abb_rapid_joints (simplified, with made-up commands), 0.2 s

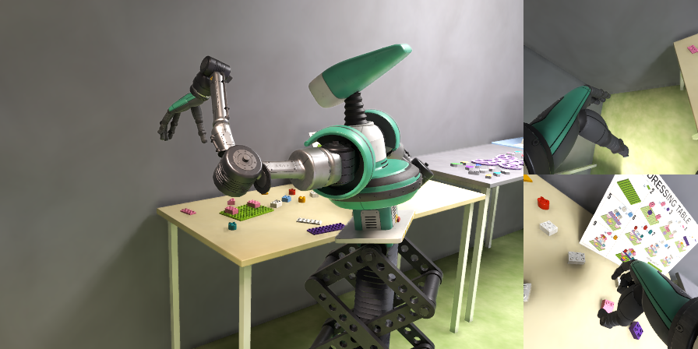R joints -32 40 78 84 62 -69 -17, 169 -771 840, 1 0 -100, 76 -66 1, 44, tips 15 6 120, 15 87 121, 6 43 74, -10 40 66, -22 39 60. L joints 98 60 -45 110 76 -105 41, 489 263 1164, 0 0 -100, -100 0 0, 96, tips 15 12 123, 21 -106 124, 4 -106 125, -13 -107 122, -28 -104 102. Torso joints 203. Base. Camera -289 1503 1428, 39 -89 -25, -91 -40 2
T_ROB_R: MoveAbsJ [-31.9,39.6,77.9,83.8,62.5,-69.3,-17.3], v10, fine, tool0;
T_ROB_R: g_MoveTo 44.2;
T_ROB_R: Set_thumb [14.9,6.2,120.0];
T_ROB_R: Set_index [15.0,87.4,121.1];
T_ROB_R: Set_middle [6.1,43.5,74.0];
T_ROB_R: Set_ring [-10.1,39.8,66.2];
T_ROB_R: Set_little [-21.7,38.7,59.8];
T_ROB_L: MoveAbsJ [97.9,60.0,-44.9,110.3,75.7,-105.4,40.7], v10, fine, tool0;
T_ROB_L: g_MoveTo 96.0;
T_ROB_L: Set_thumb [15.1,12.0,123.1];
T_ROB_L: Set_index [21.1,-105.7,124.2];
T_ROB_L: Set_middle [4.0,-106.2,125.3];
T_ROB_L: Set_ring [-12.5,-106.9,121.5];
T_ROB_L: Set_little [-28.1,-104.4,102.2];
Set_torso [202.9];
Set_base [0.0,0.0,0.0];

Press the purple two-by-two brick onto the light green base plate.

T_ROB_R: MoveAbsJ [-32.0,40.8,80.1,77.5,58.3,-67.2,-13.0], v300, fine, tool0;
T_ROB_R: g_MoveTo 44.0;
T_ROB_R: Set_index [15.0,87.6,121.1];
T_ROB_R: Set_middle [6.1,43.8,73.4];
T_ROB_R: Set_ring [-10.2,39.8,66.2];
T_ROB_R: Set_little [-21.4,38.7,59.8];
Set_base [0.0,-0.1,0.0];
